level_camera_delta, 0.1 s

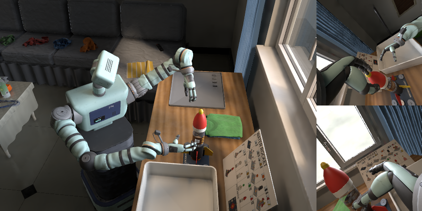R 118 981 922, 58 21 79, 81 0 -59, 81, tips 12 -10 103, 18 87 105, 4 88 106. L 135 828 1071, 1 100 -4, -36 4 93, 37, tips 12 -14 104, 18 -64 105, 3 -64 105. Base. Camera 1242, -1 63 77, 100 2 0

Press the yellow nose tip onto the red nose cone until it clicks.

done
